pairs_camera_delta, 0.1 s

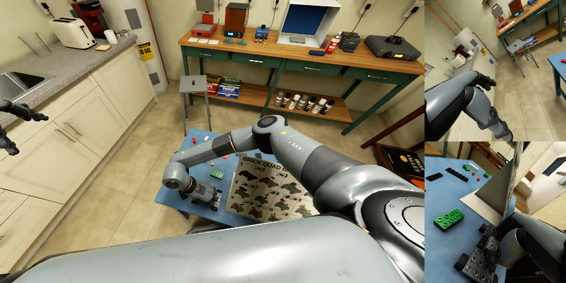R -25 241 641, 1 57 82, 96 23 -17, 25, tips 17 25 123, 25 67 124, 6 67 124, -13 42 57. L -516 -25 393, 0 57 82, 12 81 -57, 96, tips 17 13 122, 29 -106 123, 6 -107 125, -18 -107 121. Base. Head -7 55. Camera 719, 0 -58 -81

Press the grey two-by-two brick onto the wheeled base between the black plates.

R: position x=+0 y=+0 z=+0 rotation rx=+0.0 ry=-0.1 rz=+0.0 grip=-14 thumb thumb_x=+4 thumb_y=+30 thumb_z=-11 index index_x=-1 index_y=-15 index_z=-5 middle middle_x=+0 middle_y=-16 middle_z=-6 ring ring_x=+0 ring_y=-1 ring_z=+0 | L: position x=+0 y=+0 z=+0
